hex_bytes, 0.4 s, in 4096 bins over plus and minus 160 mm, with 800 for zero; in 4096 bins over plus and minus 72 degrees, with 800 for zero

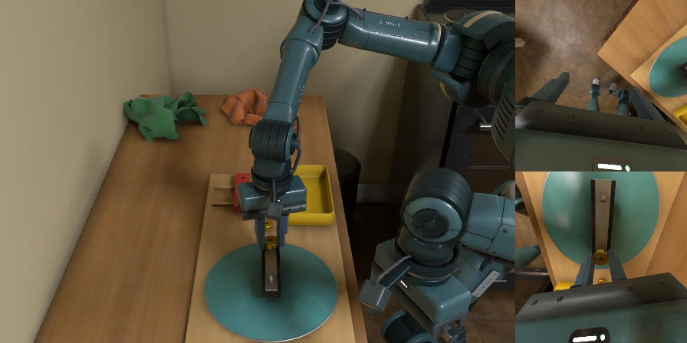R 19 664 749, -1 100 0, -97 -1 -25, 26. L 181 559 448, 0 100 0, -44 0 90, 110. Base. Camera 752, 0 57 82, 100 1 0

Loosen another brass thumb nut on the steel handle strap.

7FD7FA8048008085FBD2B800800800800800800000800800800
